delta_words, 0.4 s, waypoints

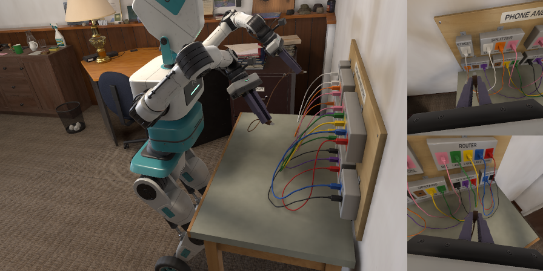R 166 538 962, 45 74 -50, -74 0 -67, 14. L 349 468 1237, 64 75 -18, -27 0 -96, 14. Base. Camera 769, -6 52 85, 99 11 0

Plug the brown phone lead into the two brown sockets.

R right 44 up 29 away 40 ccw 13 close 14 L right 69 down 11 near 26 cw 2 close 14 B500500500
